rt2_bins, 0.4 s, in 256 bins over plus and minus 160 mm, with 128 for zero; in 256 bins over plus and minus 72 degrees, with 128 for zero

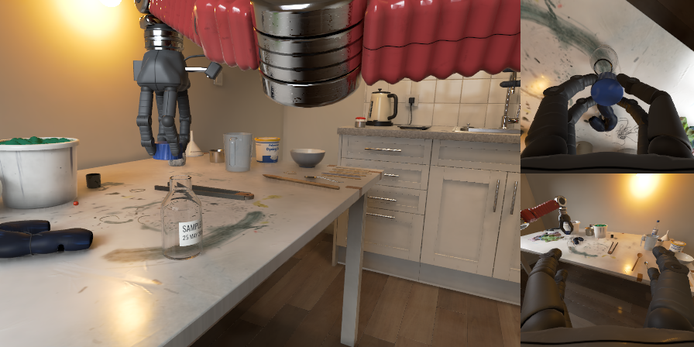R 494 -101 334, 40 92 -7, 92 -40 3, 126, tips 18 -74 147, 18 74 147, -18 74 147, -18 -74 147. L 443 701 191, 0 1 -100, -95 32 0, 24, tips 19 19 145, 18 -21 145, -18 -20 145, -18 20 145. Camera -159 709 260, 95 -26 -19, -27 -96 1

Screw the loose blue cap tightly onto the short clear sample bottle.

0 128 128 128 128 128 128 0 128 128 128 128 128 128 128 128 128 128 128 128 131 121 127 128 128 135 236 128 128 128 128 128 128 128 128 128 128 128 128
